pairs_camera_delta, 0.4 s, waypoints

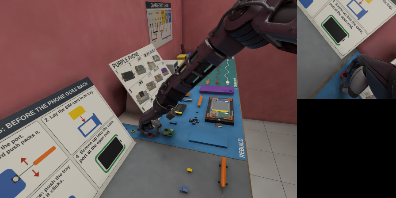R 6 133 600, 12 88 45, -97 2 23, 6, tips 14 25 90, 15 51 92, 5 37 59, -8 34 53, -18 33 47. Base. Camera 1201, -12 -89 -45

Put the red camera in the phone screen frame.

position x=-1 y=-9 z=-4 rotation rx=-0.1 ry=+0.0 rz=+0.0 grip=-6 thumb thumb_x=+0 thumb_y=+3 thumb_z=-1 index index_x=+1 index_y=-5 index_z=-2 middle middle_x=+0 middle_y=+0 middle_z=-4 ring ring_x=+0 ring_y=+0 ring_z=-3 little little_x=+1 little_y=+0 little_z=-2 | base forward=+0 left=+0 turn_left=+0.0
